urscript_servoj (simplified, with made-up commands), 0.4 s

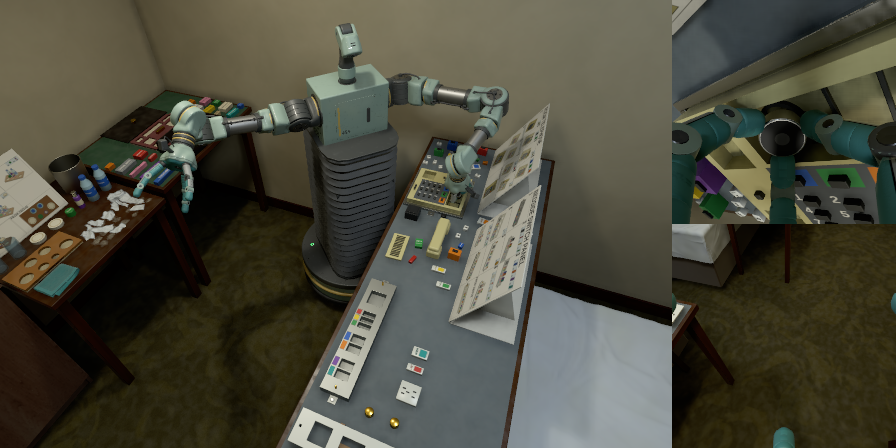R joints 151 83 -111 88 -142 91 -58, 485 -684 436, 76 -43 -49, -64 -63 -44, 142, tips 0 -82 147, 71 41 147, -71 41 147. L joints 99 42 -117 107 -119 113 -20, 404 292 34, -30 30 -91, 63 -65 -42, 27, tips 0 21 146, 19 -11 146, -18 -11 146. Torso joints 291. Base. Camera 1443 -535 1182, -67 21 -71, 35 93 -6
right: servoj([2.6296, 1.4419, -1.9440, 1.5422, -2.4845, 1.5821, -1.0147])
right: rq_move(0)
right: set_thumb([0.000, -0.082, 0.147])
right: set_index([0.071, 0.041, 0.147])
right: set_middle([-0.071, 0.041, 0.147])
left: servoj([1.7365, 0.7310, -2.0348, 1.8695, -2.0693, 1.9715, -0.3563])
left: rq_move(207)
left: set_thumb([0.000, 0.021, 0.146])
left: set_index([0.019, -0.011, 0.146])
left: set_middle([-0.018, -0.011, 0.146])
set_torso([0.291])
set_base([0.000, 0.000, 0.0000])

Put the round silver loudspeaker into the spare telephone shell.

left: servoj([1.7351, 0.7303, -2.0349, 1.8689, -2.0694, 1.9707, -0.3554])
left: rq_move(197)
left: set_thumb([0.000, 0.024, 0.146])
left: set_index([0.021, -0.012, 0.146])
left: set_middle([-0.021, -0.012, 0.146])
set_base([0.000, 0.000, -0.0002])
